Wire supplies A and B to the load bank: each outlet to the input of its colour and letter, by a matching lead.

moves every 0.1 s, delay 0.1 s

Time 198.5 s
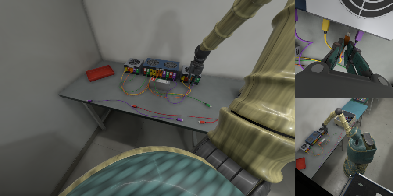C546 R586618403501600500595499470012e583470323 E473546

R500499499
hold
hold
hold
hold
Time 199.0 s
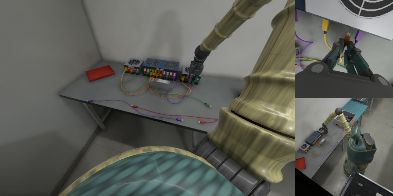C546 R587618403501600500595499470012e583470323 E473546

hold
hold
hold
hold
hold
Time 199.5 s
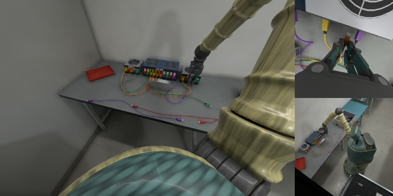C546 R587618403501600500595499470012e583470323 E473546

hold
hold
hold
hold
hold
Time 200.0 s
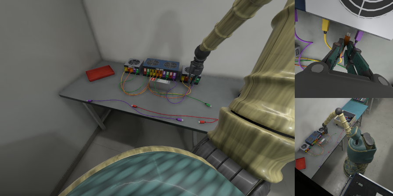C546 R587618403501600500595499470012e583470323 E473546

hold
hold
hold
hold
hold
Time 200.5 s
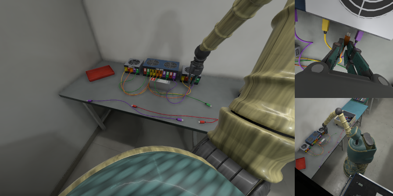C546 R587618403501600500595499470012e583470323 E473546

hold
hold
R500500502500499501500
R501500505
R502500507
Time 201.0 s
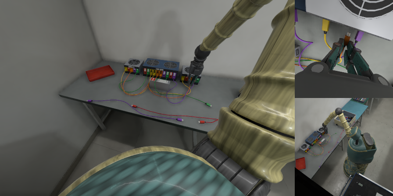C546 R587618403500600500596500471012e584471323 E473546

R501500508
R501499508500500500500
R502499507
R502500508
R502500509
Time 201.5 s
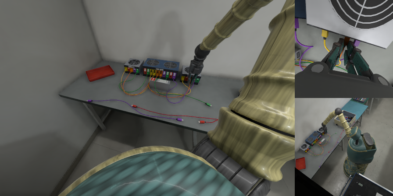C546 R588618407500600499596500471012e585473326 E473546

R502500507
hold
hold
hold
R500500501
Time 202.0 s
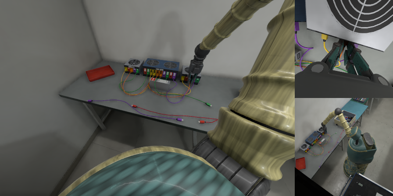C546 R588618409499600499596500471012e586473327 E473546

R500500499
R499500498
hold
hold
hold
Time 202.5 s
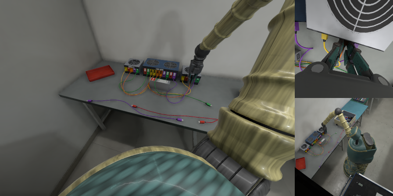C546 R588618408500600500596500471012e585473326 E473546

hold
hold
R499499498500500500510
R499499498500500500505
hold
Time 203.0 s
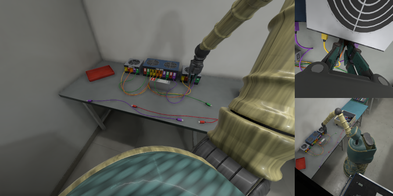C546 R588618408500600500596500471015e585473326 E473546

R500500500
R500499500
R500494499
R499487496
R497482486500503500500
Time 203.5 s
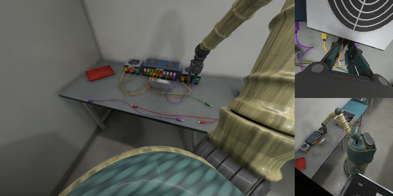C546 R588617408500600500596500471017e585472325 E473546

R496480476500509500500
R499486473500518500500
R502494476499526500500
R505499480499531500500
R506500482499531500500
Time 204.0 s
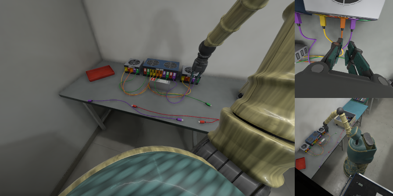C546 R588610397499600500585501447017e578464316 E473546

R506500481499531500500
R506500482499531499500
R506501483499531499500
R506501483500530499500
R507501482500530500500e482497498
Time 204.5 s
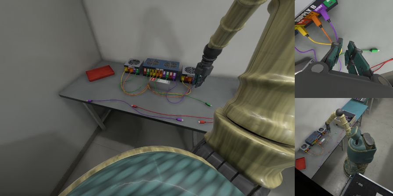C546 R591610387500600500540500408017e564461314 E473546

R507500482499530500500e483498499
R506501482499531500500
R506502482500531499500
R507502480500530499500
R508503479499530500500
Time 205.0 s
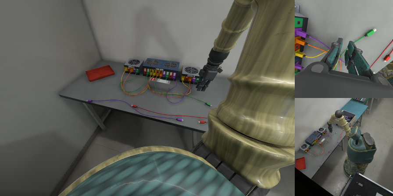C546 R595611377500600500482500402017e553460314 E473546

R508505477499530500500
R508507476500528500500
R508510474500521500500
R507511474499514500500
R505510481499507499500
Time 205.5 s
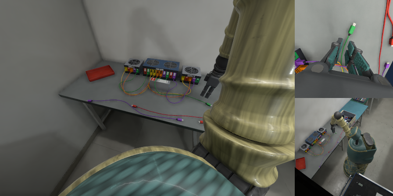C546 R599615364499600500436500423017e547460316 E473546

R503507489
R501503494
hold
hold
hold
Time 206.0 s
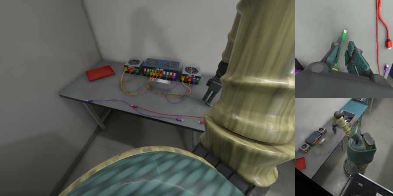C546 R601618358500600500431500428017e548460316 E473546

hold
hold
R501503502500500500511
R502508503
R502514503501501500500
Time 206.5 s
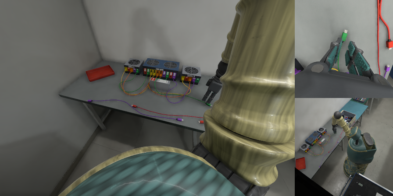C546 R601619359500600500431500427028e549461317 E473546

R502517503
R502514502
R500510501
hold
hold
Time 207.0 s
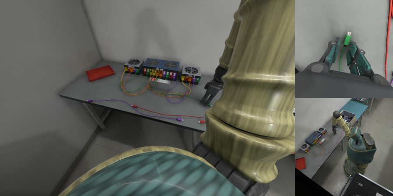C546 R602626360500600500430500428028e555464322 E473546

hold
hold
R500500500500500500471
hold
hold
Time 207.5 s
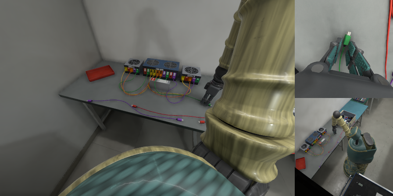C546 R602626360500600500430500428014e555464323 E473546

hold
R500499500
R500493500
R500486501e493494490
R498475507500498500500
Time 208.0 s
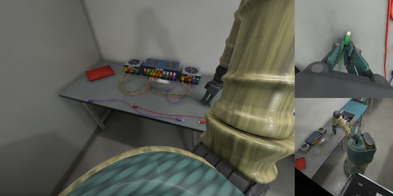C546 R602624360500600500431500428013e554464322 E473546

R498468513500495500500
R498473518500485500500
R498485519500474501500
R499493518500469501500
R498496516500469500500
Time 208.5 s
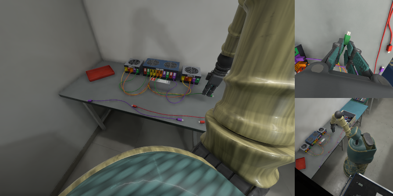C546 R601612368499600500454500411013e550460315 E473546

R497497515501469500500
R497498515501469500500
R499499515501469501500
R498500515500469501500
R498500514500470500500e514503502
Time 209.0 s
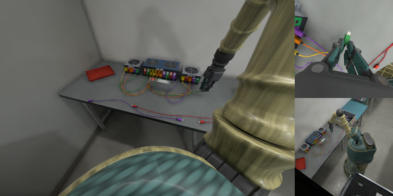C546 R600611377499600500512500401013e562459312 E473546

R498500514501470500500e512503503
R497500515501469500500e517504501
R498500515501469500500e512504504
R499501515500469500500e513505506
R498502516500469500500e520507504
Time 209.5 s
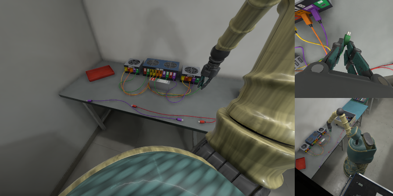C546 R599612385499600500565500424013e570461313 E473546

R499504517501470500500e522509505
R500506518501472501500e513509511
R500510518501477500500
R501513518501483500500
R502512513500491500500
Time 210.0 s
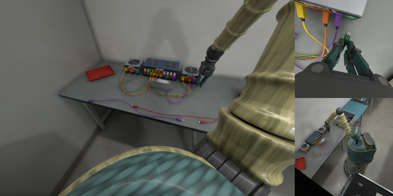C546 R599616395500600500594500466013e579466318 E473546

R503509508
R500504504
hold
hold
hold
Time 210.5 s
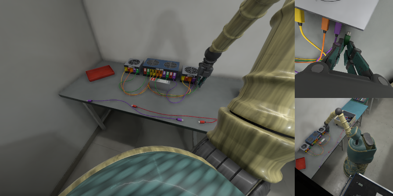C546 R600619398500600500596500471013e581470323 E473546

hold
hold
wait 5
R499498501499499494500
R499497503497499489500
R497498504
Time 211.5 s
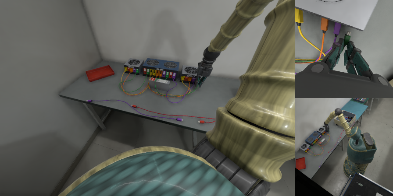C546 R600619399505600498596495471013e577469324 E473546

R499499503499500497500
R504500503
R503500506
R501499508
R501499507
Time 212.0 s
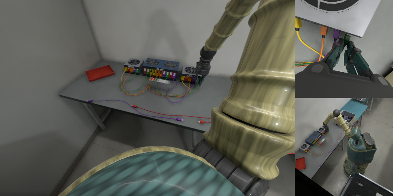C546 R601618402510599496595490472013e570470328 E473546

R502500508
R502500509
hold
hold
R500500501
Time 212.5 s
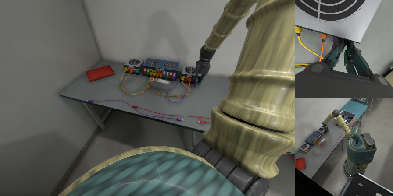C546 R601618404510599496595490471013e570471331 E473546

R500500499
R499500498
hold
hold
R500499500500500500500
hold
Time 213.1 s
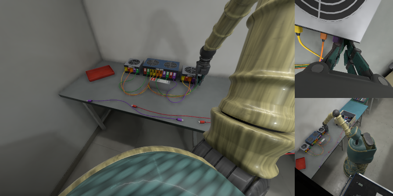C546 R601618404510599497595490472013e570471330 E473546

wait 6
R500500500500500500510
R500500500500500500505
hold
hold
R499498499
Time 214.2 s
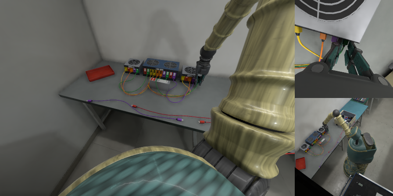C546 R601618404510599497595490472018e570471330 E473546

R499492498
R498485493500500501500
R497480480502503505500
R499481466503508508500
R508488455502518507500e498482469
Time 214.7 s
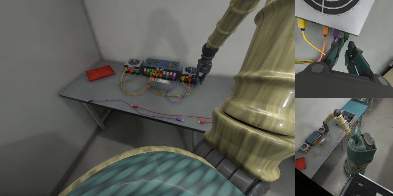C546 R601613400507600498595493470018e572467322 E473546

R516496451501528503500e471486484
R518500452500532501500e462490493
R521500451499532500500e468493496
R523500452499532500500e471496500
R522501452499532499500e474498503
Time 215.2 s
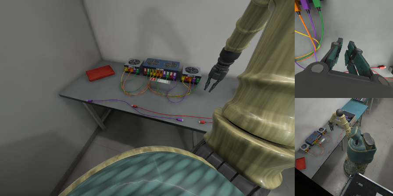C546 R609610374500600500570501429018e563460313 E473546

R521501452499532499500e479500503
R522501452499532500500e479503509
R523502452499532500500
R522502452498532499500
R522505449498530499500e502504507
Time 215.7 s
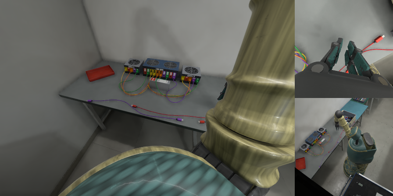C546 R621611347499600501516501401018e553459314 E473546

R521508451499525499500e504508515
R517512459499517500500e511508514
R513513469499509500500e515508512
R509511478e511507512
R504507488e505506510
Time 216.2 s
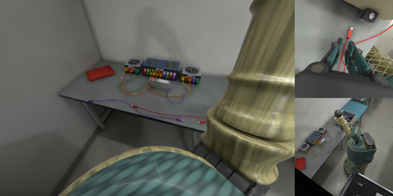C546 R630615324499600501476500403018e559462318 E473546

R501504495499500499500
hold
hold
hold
hold
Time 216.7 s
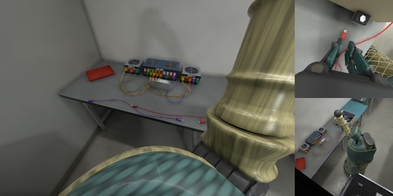C546 R632618320500600500476500403018e560463320 E473546

R500503502500500500511
R501508504500501500500
R501514504
R501518504500501500500
R500515503
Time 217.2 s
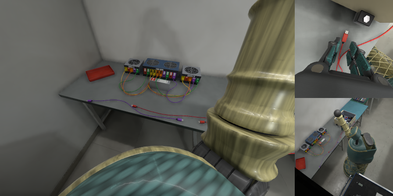C546 R632621322500600499475500403029e564465322 E473546

R500509501
R499504500
hold
hold
R499499500500500500471
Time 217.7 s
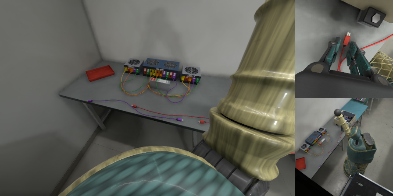C546 R632626323500600500474499403029e569466323 E473546

hold
hold
hold
R500499500
R500493500
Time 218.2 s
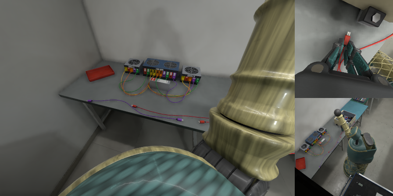C546 R632626323500600499474499403012e569466323 E473546

R499485501
R494472506
R489463513500497500500
R481459524500489500500
R475461532500480500500
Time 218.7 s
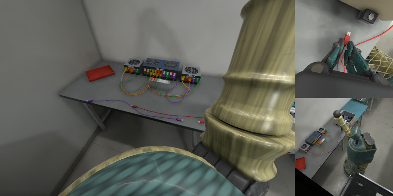C546 R630615326500600500476500403012e554463322 E473546

R471464537501475500500e454492480
R469467539501472501500
R464470538500472501500
R461474537501473501500
R456478534501475501500
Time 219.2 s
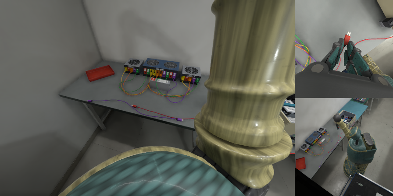C546 R614596346501600499522499402012e529459312 E473546

R452482532501477501500e472497478
R449486530501479501500
R447489528501480501500
R447490526500481501500
R446491526500481501500
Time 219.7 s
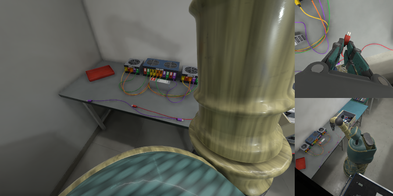C546 R585586365501600500563499422012e509459298 E473546

R445491527501482501500e480502486
R446491527501482501500e482503488
R446491527501482501500e486502491
R446492527500482502500e492501492
R445495527500483502500e506496494
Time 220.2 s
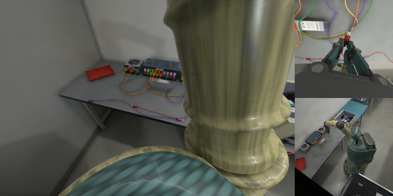C546 R558581378502600500584499446012e500460293 E473546

R445499527501486501500e505498499
R446502527501489501500e494504506
R445507527500491501500e497505512
R446512527500494501500e501505516
R449516527501497502500e493510519
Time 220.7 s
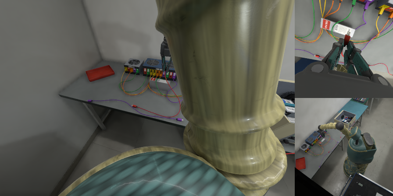C546 R528581393502600500595498468012e497462295 E473546

R449519526e490513522
R448521527e496512525
R453523528e493515528
R459525529e496517532
R469526528e505514534
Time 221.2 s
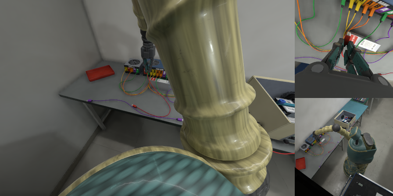C546 R501592408501600500596499471012e492469307 E473546

R481526527e505515533
R492528528
R499532530
R503533529
R505529525
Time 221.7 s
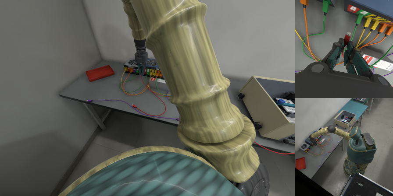C546 R491608424501600500596499471012e492480326 E473546

R505519517
R503511510
R502505504
hold
hold
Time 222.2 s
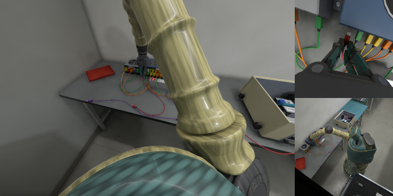C546 R493618432500600500596500471012e494487336 E473546

hold
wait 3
R500500502499500500500
R500501504
R501501506
R501501506
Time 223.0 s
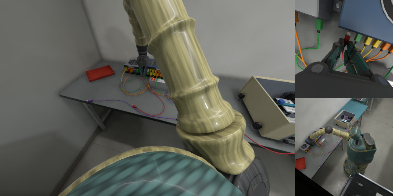C546 R493618433500600500596500471012e494488337 E473546

R502500507
R502500508
R502499508
R502500508
R502500507
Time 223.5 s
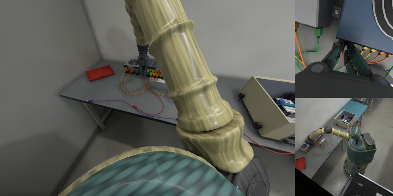C546 R494618436500600499596500471012e495490340 E473546

hold
hold
R500500501
R499500498
hold
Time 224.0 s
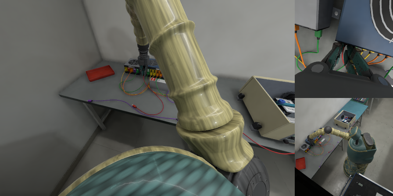C546 R494618437500600499596500471012e495490340 E473546

hold
R500499498499500500510
R500499498500500500505
R500499498500500500500
R500499499
